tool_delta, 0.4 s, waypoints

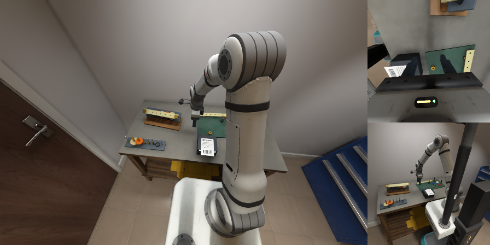R 70 598 501, 0 100 0, 12 0 99, 60. Base. Head 8 51. Camera 746, 0 77 63, 100 0 0

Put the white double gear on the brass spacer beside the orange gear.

R359552518500500501500 B500500500 E500500
